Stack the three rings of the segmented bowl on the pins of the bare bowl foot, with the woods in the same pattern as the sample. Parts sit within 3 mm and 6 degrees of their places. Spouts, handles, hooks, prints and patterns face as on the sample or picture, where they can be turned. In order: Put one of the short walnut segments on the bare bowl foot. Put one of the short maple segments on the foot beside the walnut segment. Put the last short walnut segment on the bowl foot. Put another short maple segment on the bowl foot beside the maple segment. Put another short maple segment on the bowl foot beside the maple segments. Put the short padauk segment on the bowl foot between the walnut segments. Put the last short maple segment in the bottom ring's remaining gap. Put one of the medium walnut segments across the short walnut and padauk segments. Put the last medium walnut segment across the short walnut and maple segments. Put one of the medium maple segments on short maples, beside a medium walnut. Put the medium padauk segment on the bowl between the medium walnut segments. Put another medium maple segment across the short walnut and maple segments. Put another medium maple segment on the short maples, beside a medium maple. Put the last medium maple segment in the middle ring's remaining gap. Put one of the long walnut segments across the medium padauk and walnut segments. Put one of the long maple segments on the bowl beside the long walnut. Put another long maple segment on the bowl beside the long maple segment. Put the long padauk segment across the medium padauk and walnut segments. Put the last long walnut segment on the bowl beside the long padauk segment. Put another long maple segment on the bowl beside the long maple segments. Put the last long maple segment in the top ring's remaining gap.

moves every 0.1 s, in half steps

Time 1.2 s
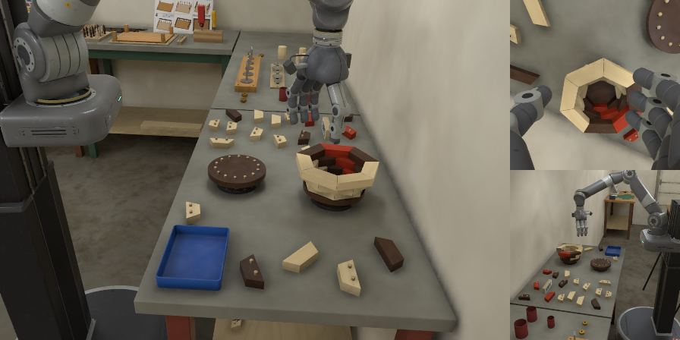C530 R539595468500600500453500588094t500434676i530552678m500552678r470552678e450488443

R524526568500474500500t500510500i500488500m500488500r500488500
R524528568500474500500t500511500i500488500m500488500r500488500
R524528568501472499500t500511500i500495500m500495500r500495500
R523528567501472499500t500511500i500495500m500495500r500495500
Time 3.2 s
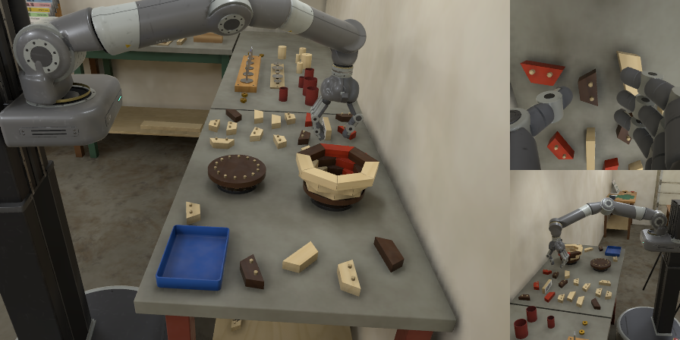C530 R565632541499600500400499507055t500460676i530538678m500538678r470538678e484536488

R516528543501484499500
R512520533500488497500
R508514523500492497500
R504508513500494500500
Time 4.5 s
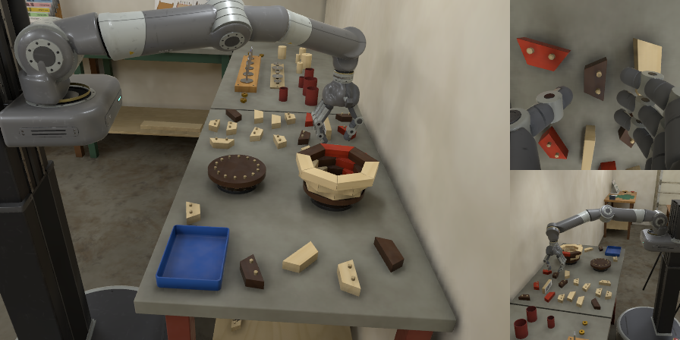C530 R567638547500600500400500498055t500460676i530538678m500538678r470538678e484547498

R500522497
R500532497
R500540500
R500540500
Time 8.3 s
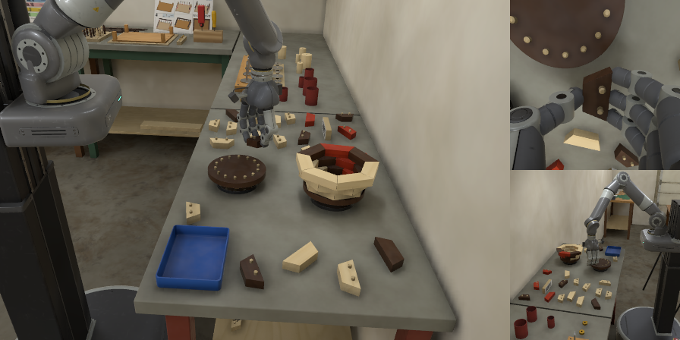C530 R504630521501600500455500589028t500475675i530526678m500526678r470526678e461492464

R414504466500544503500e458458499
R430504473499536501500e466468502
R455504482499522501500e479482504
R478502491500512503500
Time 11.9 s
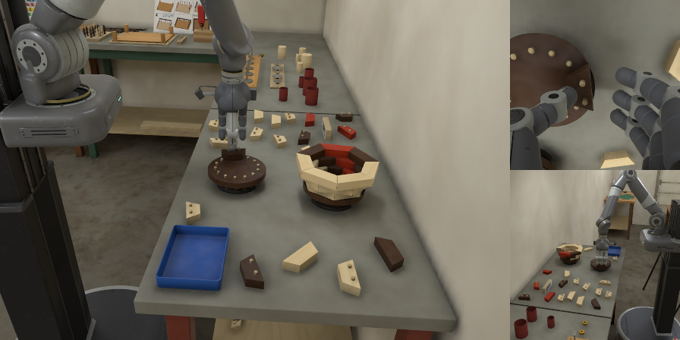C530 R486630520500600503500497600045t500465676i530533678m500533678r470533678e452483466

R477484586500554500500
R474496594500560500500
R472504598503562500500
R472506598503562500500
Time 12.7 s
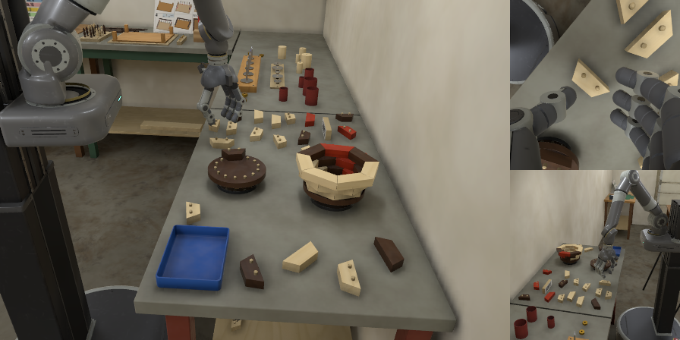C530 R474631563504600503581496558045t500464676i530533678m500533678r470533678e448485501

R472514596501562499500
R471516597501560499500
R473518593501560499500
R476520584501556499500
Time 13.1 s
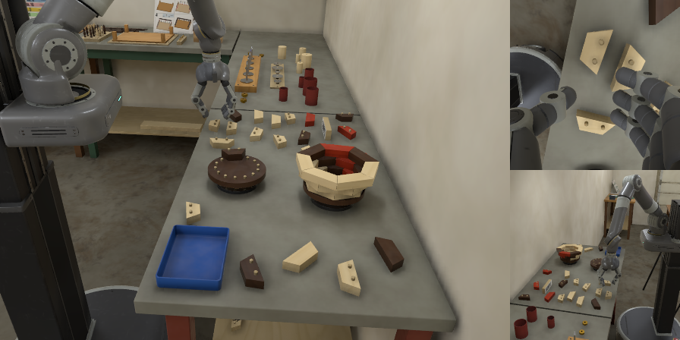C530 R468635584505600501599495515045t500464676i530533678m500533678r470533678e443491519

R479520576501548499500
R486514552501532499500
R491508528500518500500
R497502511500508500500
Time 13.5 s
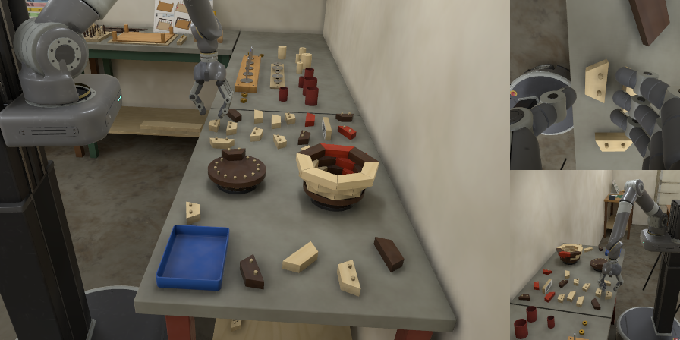C530 R465638594505600499600495493045t500464676i530533678m500533678r470533678e440497530

R500500503
hold
hold
hold
hold
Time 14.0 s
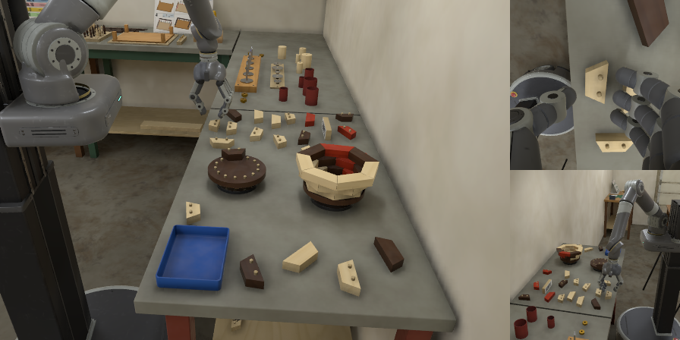C530 R465638594505600499600495493045t500464676i530533678m500533678r470533678e440497530

R502510496
R502524493
R502534496
R499536499
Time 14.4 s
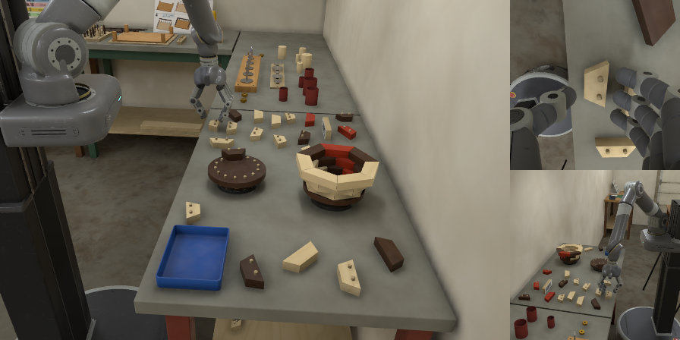C530 R465643594505600499600495493045t500464676i530533678m500533678r470533678e441500532

R500532500
R499524499
R500512500e508508500
hold
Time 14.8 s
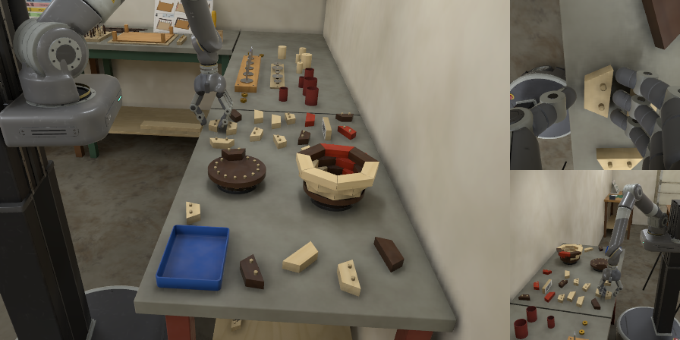C530 R465648594505600499600495493045t500464676i530533678m500533678r470533678e442503534

hold
hold
R500502500t500504500i500496500m500496500r500496500
R500504500i500495500r500495500
Rt500504500m500495500
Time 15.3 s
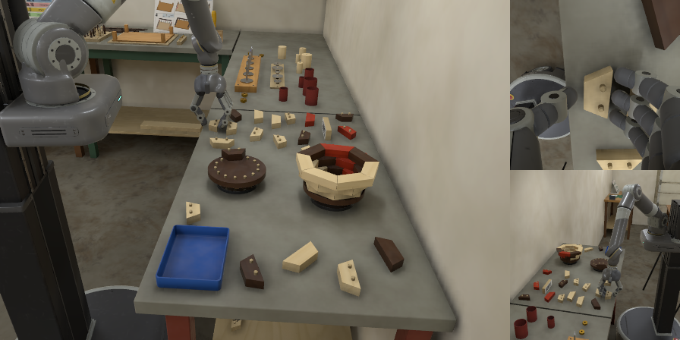C530 R465648594505600499600495493041t500467676i530530678m500530678r470530678e443504534

Rt500504500i500495500m500496500r500495500
R500500497t500504500i500495500m500496500r500496500
Rt500504500m500496500r500495500
R500500500t500504500i500495500m500496500r500495500
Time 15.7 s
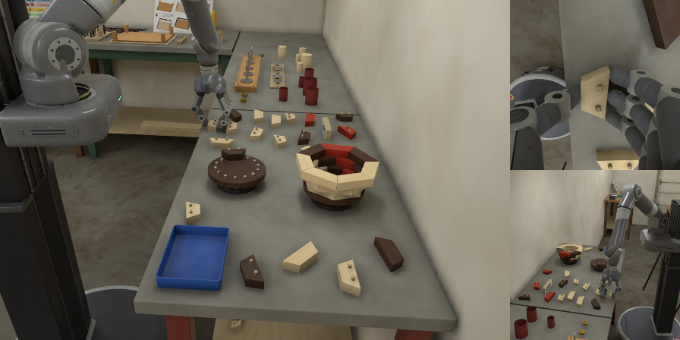C530 R465649594505600499600495493032t500470676i530525678m500526678r470526678e443503534

R500496500t500499500i500501500m500496500r500501500
R499490499t500504499i500498500m500498500r500498500
R500480494500496500500t500515495i500493498m500494498r500493498
R502464482500484500500t500525491i500487496m500489496r500487496
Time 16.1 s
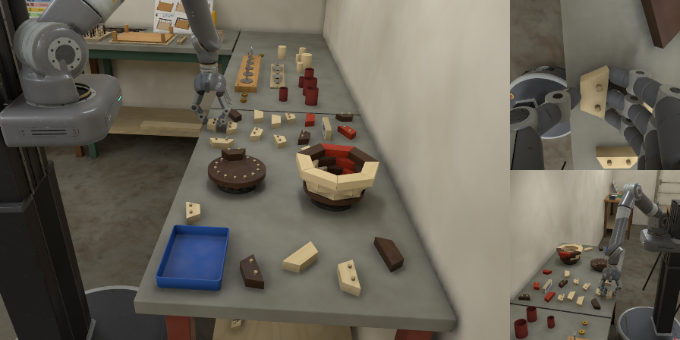C530 R465646593505600499600495494030t500471676i530524678m500524678r470524678e442502533

R506452466500470500500t500527489i500486495m500486495r500486495
R508456445500452500500t500527489i500485495m500486495r500485495
R509466428500436500500
R510472418501430501500
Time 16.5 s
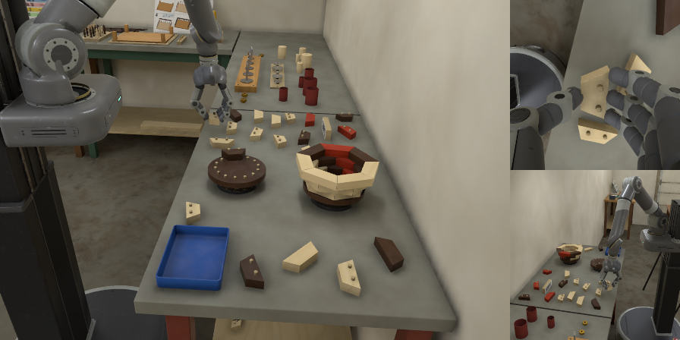C530 R467637582506600502595494529028t500473675i530524678m500524678r470524678e444492520

R512474417499428501500m500486495
R512478417499426501500
R510480418499426501500
R512482417499428501500
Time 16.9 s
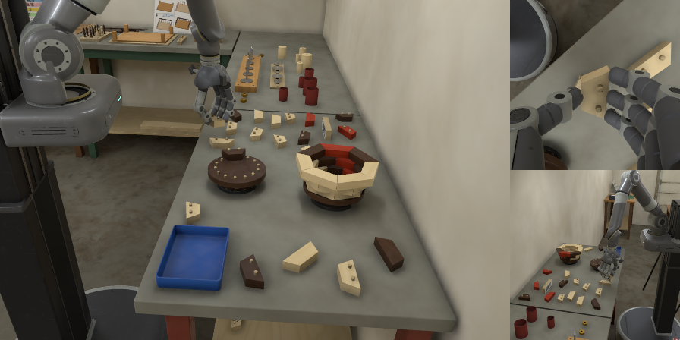C530 R469632563504600504564494576028t500473675i530524678m500524678r470524678e447485502

R512484417499428501500
R512486417499428501500e515490414
R510488418500426500500
R512490417500426500500
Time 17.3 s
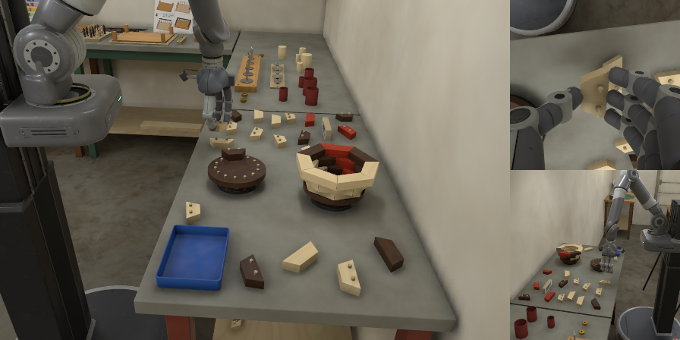C530 R472629545501600506513494599028t500473675i530524678m500524678r470524678e449482483

R512492417499428501500
R510492418499426501500
R512494420499426501500
R512494417499426499500
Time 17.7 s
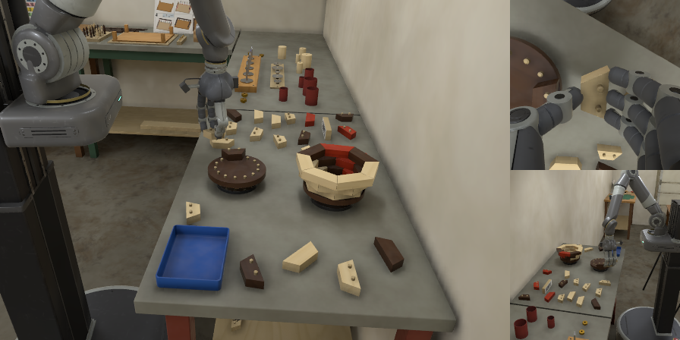C530 R474627526498600505457494590028t500473675i530524678m500524678r470524678e449481466

R512496420500428500500
R510502424499432501500
R509506434499440501500
R507506455499458499500
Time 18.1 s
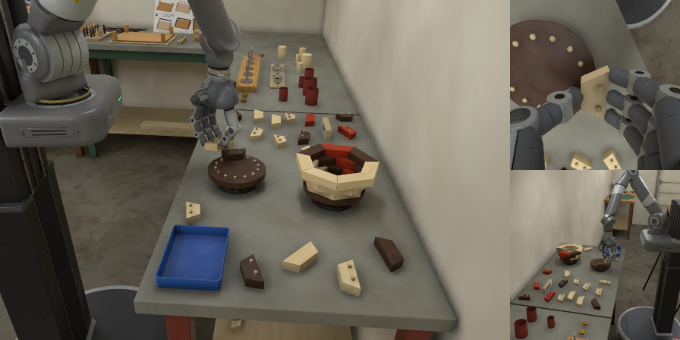C530 R476627509495600503418494557028t500473675i530524678m500524678r470524678e447483451

R503504475499476499500
R500502489
hold
hold
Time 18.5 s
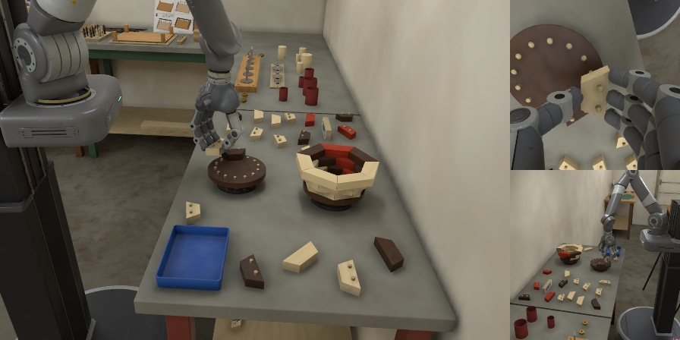C530 R477627506495600503412495548028t500473675i530524678m500524678r470524678e447483449

R500500500500500500500
hold
hold
R501506501503500503500
R501514501507498504500
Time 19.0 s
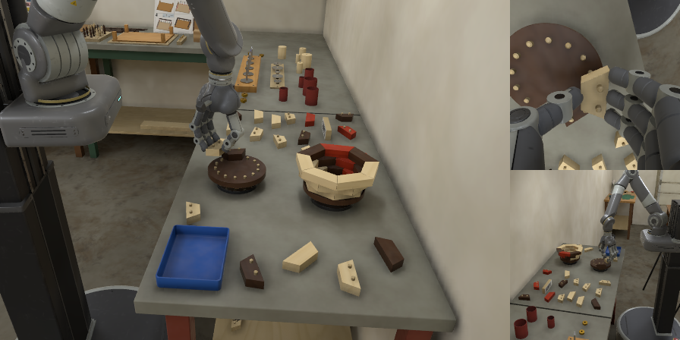C530 R477629506494600504412493548028t500473675i530524678m500524678r470524678e448484448

R503522497507498504500
R502524496
R501520499500500500500
R501514501
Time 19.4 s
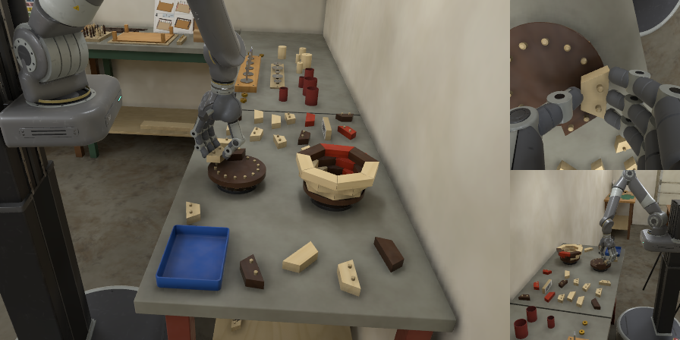C530 R477633506492600506412490547028t500473675i530524678m500524678r470524678e452488446

R501512499e513510499
R501512499e511510497
R500514500
R499516501
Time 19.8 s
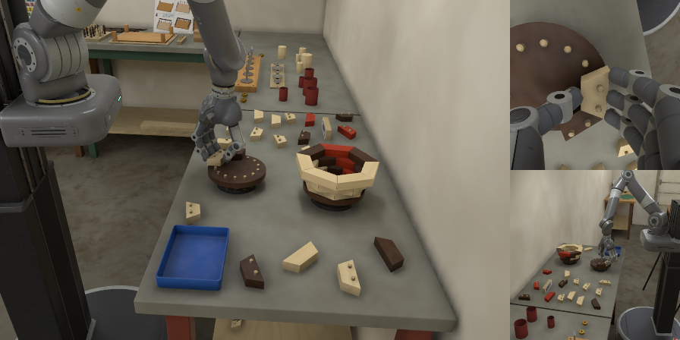C530 R478636506493600506412491547028t500473675i530524678m500524678r470524678e454490446

R500516500
R500514500
R500514500t500525490m500485495r500484495
hold
R500508500
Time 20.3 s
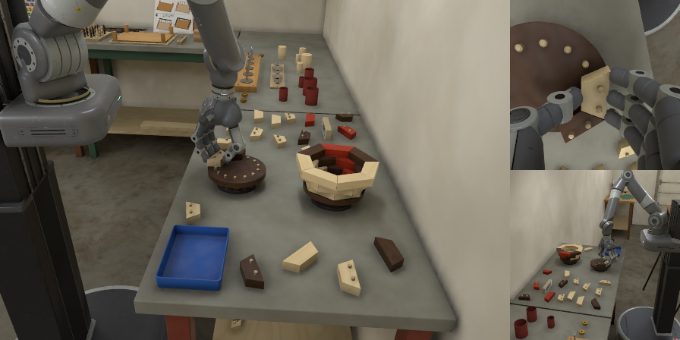C530 R478636506493600506412491547027t500473675i530524678m500524677r470524678e455490447

R500502500
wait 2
R500502500t500520493i500489497m500489497r500488497
R500500500t500507498i500496499m500496499r500496499
Rt500499500i500501500m500501500r500501500
R500496500t500498500i500502500m500502500r500502500
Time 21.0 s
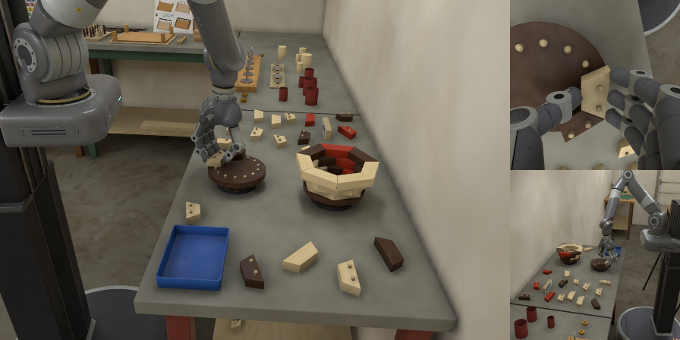C530 R478636506493600506412491547031t500472675i530526678m500526678r470526678e454490446

R499490499t500497500i500503500m500503500r500503500
R499482496500502500500t500496500i500504500m500504500r500504500
R499470484499510499500t500488500i500512500m500511500r500512500
R498458472499516499500t500490501m500510500
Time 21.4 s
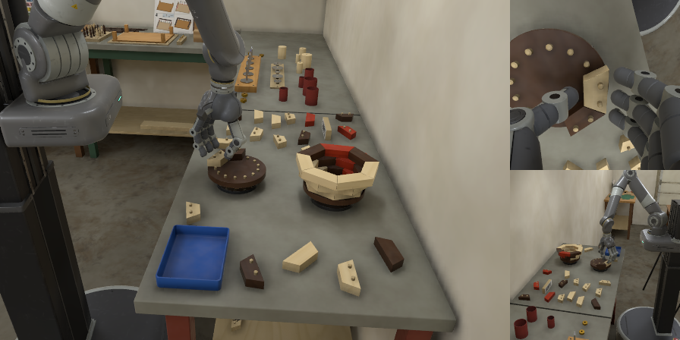C530 R478631503494600506415492551045t500465675i530533678m500533678r470533679e450487445

R497454456499522499500m500508500
R497456445497528497500
R496460440496530498500
R496464438496532498500t500499500
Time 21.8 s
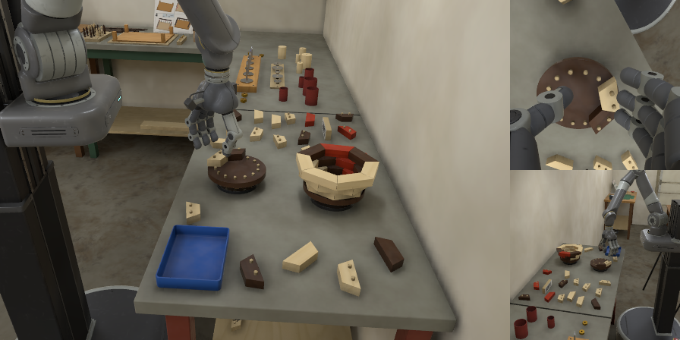C530 R477621491497600505428495569055t500460676i530538678m500538678r470539678e435478442

R496468438496532498500
R496472438496532498500
R497476439496532498500
R497480439496532498500
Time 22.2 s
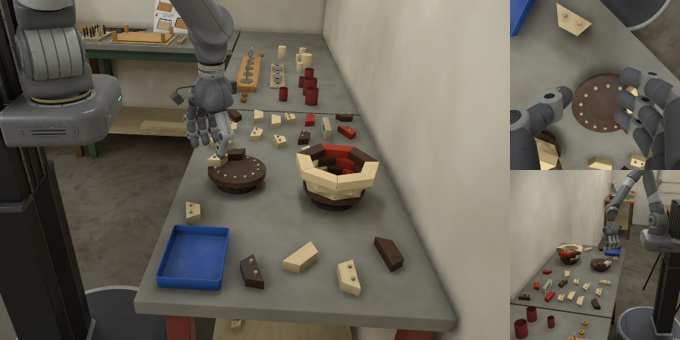C530 R476615477500600502447498585055t500460676i530539678m500538678r470539678e422472443

R497484445497528500500
R498488452496524501500
R499492467497518500500
R500496483497510500500
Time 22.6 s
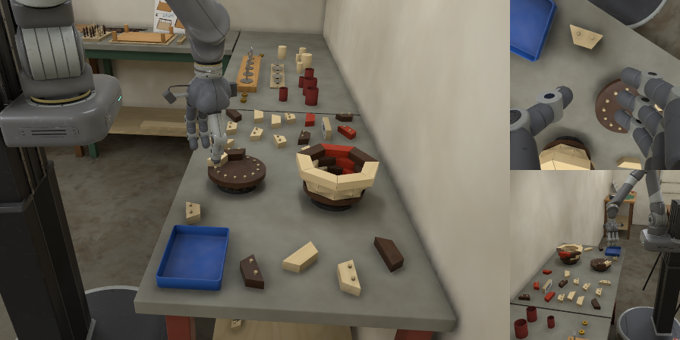C530 R476613468500600501462499592055t500460676i530539678m500538678r470539678e415469445

R499498493
hold
hold
hold
B500500504
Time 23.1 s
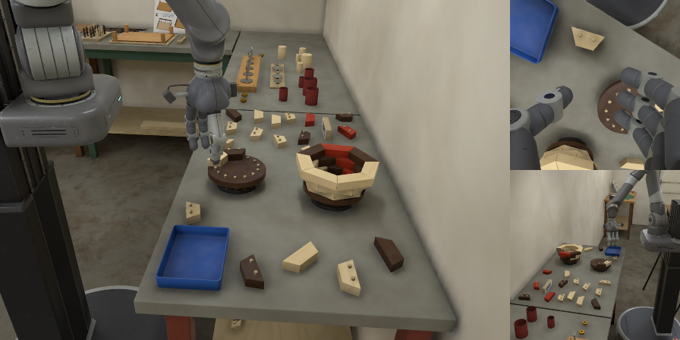C530 R476612467500600500462500593055t500460676i530539678m500538678r470539678e415469445

B500500511
B500500520
B500500528
B500500535
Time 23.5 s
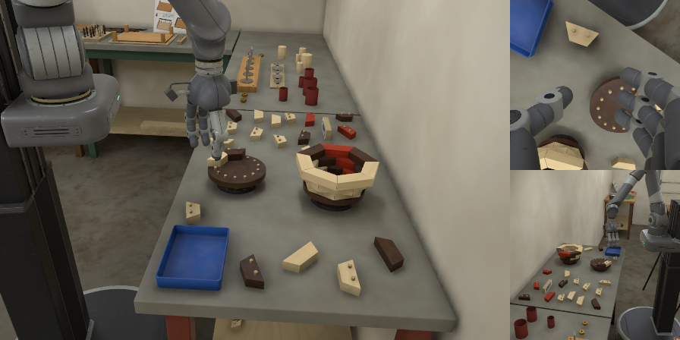C530 R476612473500600500457500590055t500460676i530539678m500538678r470539678e416469448

R501500501 B500500541
B500500548
B500500555
R499500501 B500500560
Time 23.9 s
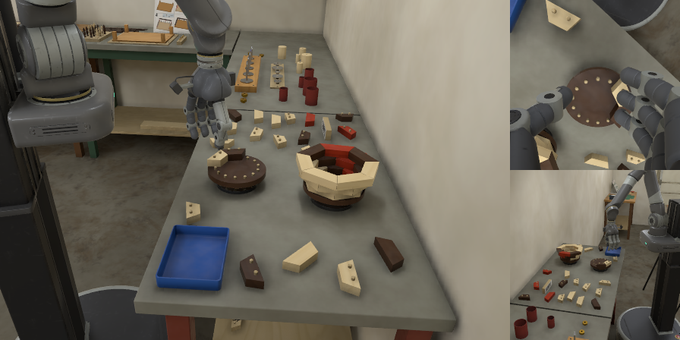C530 R475612488500600500444500583055t500460676i530539678m500538678r470539678e419469454

B500500565
B500500569
B500500573
B500500576
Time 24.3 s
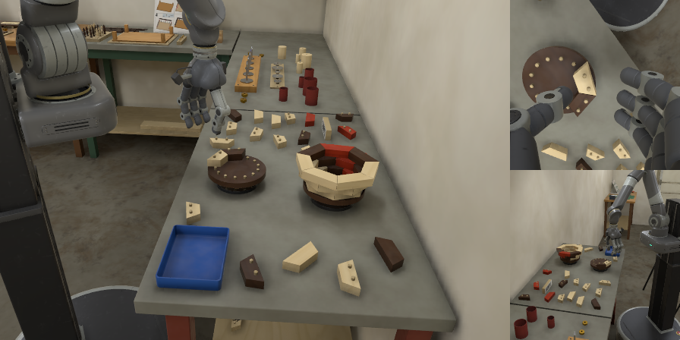C530 R469612508500600500428500569055t500460676i530539678m500538678r470539678e422469463

B500500579
B500500580
B500500580
B500500581
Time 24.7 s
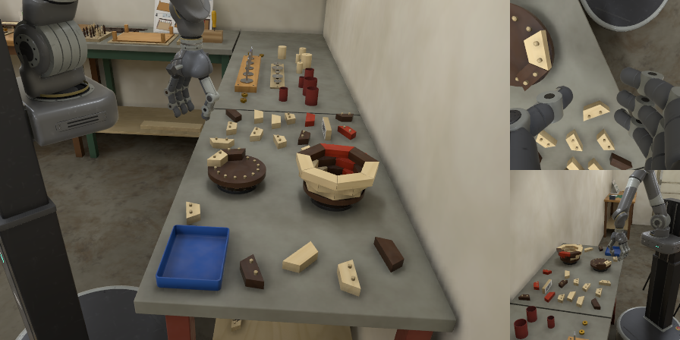C530 R457612530500600500413500550055t500460676i530539678m500538678r470539678e423469475

B500500581
B500500578
B500500576
B500500573
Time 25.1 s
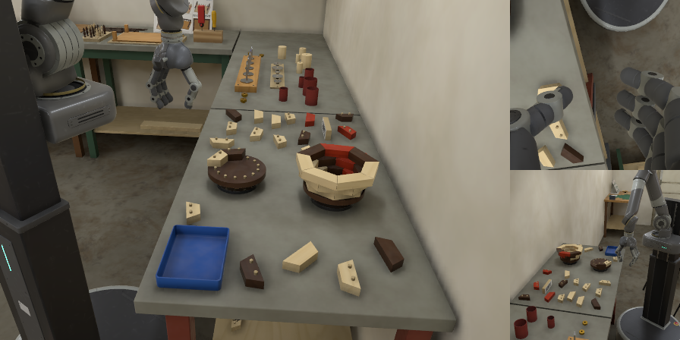C530 R440612548500600500404500527055t500460676i530539678m500538678r470539678e420469486

B500500569
B500500565
B500500560
B500500554
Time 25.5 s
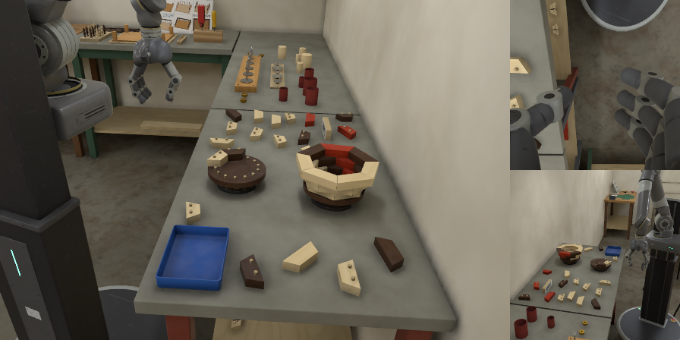C530 R423612559500600500400500507055t500460676i530539678m500538678r470539678e416469495

B500500547
B500500541
B500500534
B500500526
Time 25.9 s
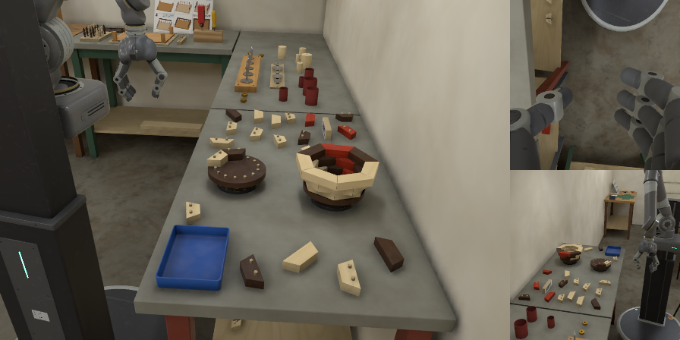C530 R411612564500600500400500494055t500460676i530539678m500538678r470539678e413469500

R501500499 B500500518
B500500511
R503500500
hold
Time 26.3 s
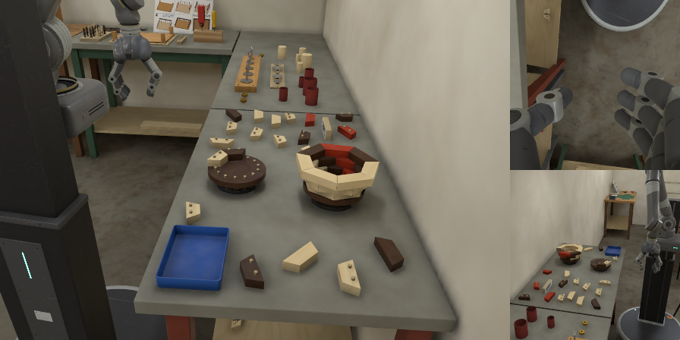C530 R408612566500600500401500490055t500460676i530539678m500538678r470539678e412469501

R500500500
hold
hold
hold
B503500500
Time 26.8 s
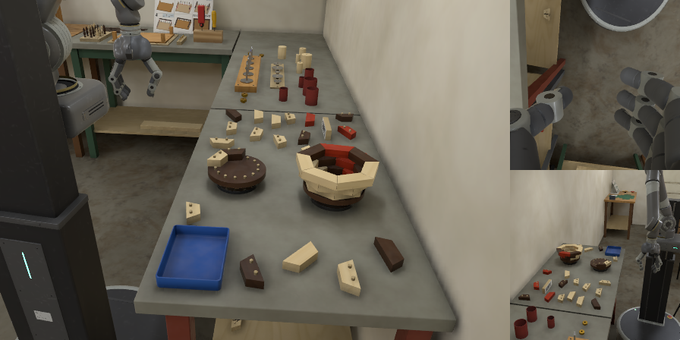C530 R408613566500600500401500490055t500460676i530539678m500538678r470539678e412469501

B511500501
B522500502
B532500503
B540500503
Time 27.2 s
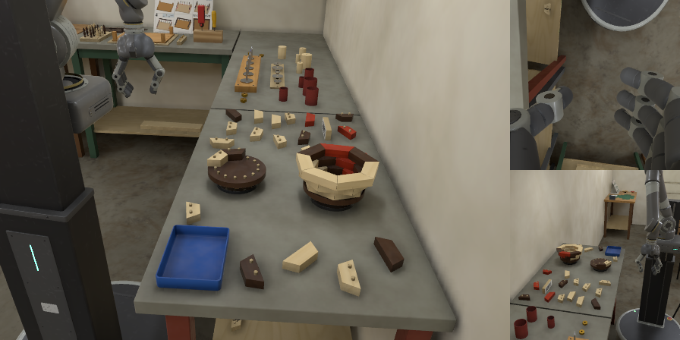C530 R409612574500600500401500489055t500460676i530539678m500538678r470539678e413469510

B548500504
B554500505
B560500505
B564500505
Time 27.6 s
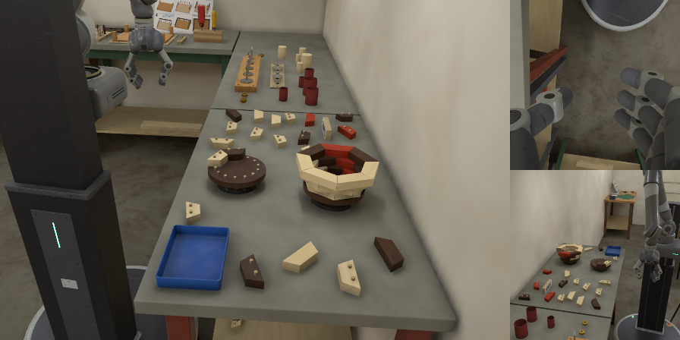C530 R412612598500600500401500488055t500460676i530539678m500538678r470539678e416469534

B566501506
B566501506
B565500503
B562500503
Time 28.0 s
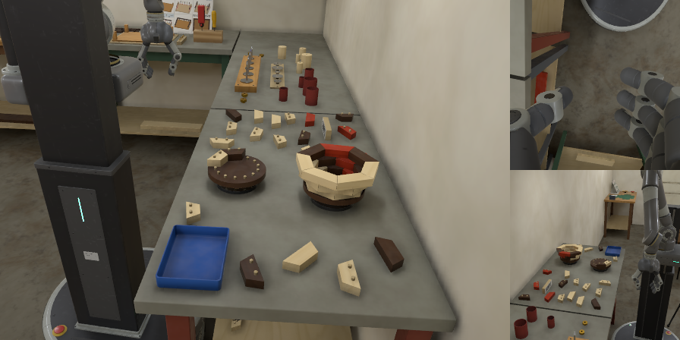C530 R414613628500600500401500487055t500460676i530539678m500538678r470539678e420469563

B558500505
B553500505
B546500504
B537500503
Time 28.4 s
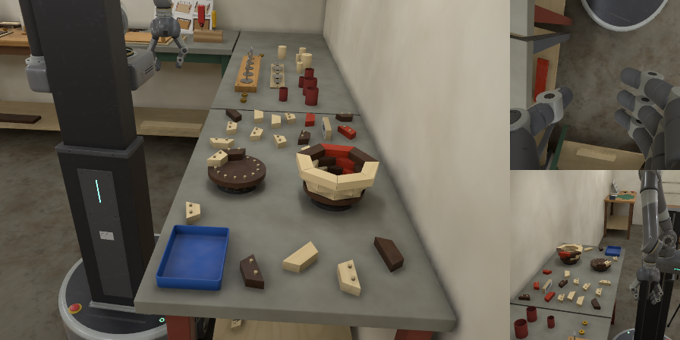C530 R416613652500600499401500485055t500460676i530539678m500538678r470539678e423469588

B529500502
B519500502
B509500501
B502500497
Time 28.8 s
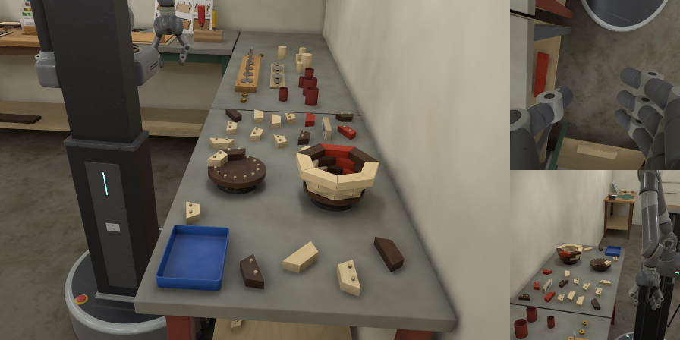C530 R417613662500600499401500485055t500460676i530539678m500538678r470539678e424469597

B500500490
B499500482
B500500474
B500500466
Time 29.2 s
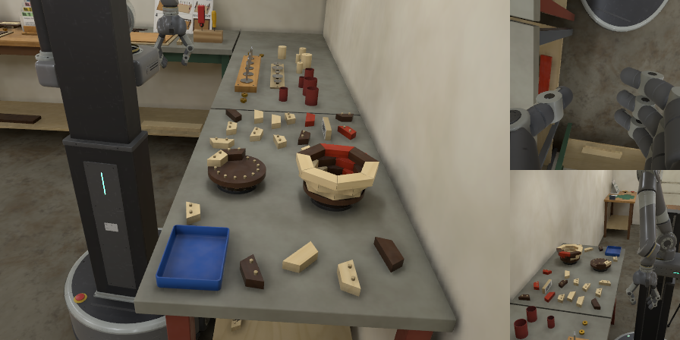C530 R422613660500600500401500490055t500460676i530539678m500538678r470539678e426469595

R501500499 B500500458
B500500452
B500500446
B500500440
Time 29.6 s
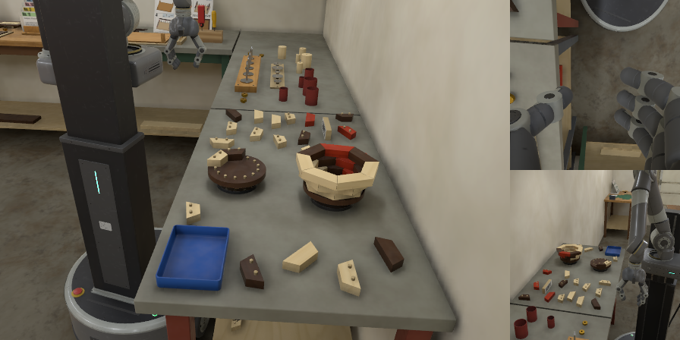C530 R435613654500600500400500504055t500460676i530539678m500538678r470539678e430469590

B500500435
R501500499 B500500430
B500500426
B500500424
